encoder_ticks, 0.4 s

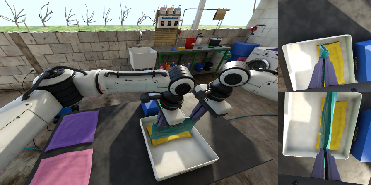R joints 85 61 -77 115 86 -92 -50, 446 -268 195, 15 4 -99, 96 22 15, 5. L joints 94 -5 -87 87 86 -95 14, 405 -93 195, 15 4 -99, 96 22 15, 4. Torso joints 388. Base. Head 0 37. Camera 156 -1 571, 80 0 -60, 0 -100 0
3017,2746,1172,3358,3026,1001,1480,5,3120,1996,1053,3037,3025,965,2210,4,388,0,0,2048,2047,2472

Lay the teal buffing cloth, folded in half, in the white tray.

2960,2784,1153,3378,2971,1066,1457,2,3079,1973,1012,3034,2972,1005,2236,2,389,0,0,2048,2047,2472
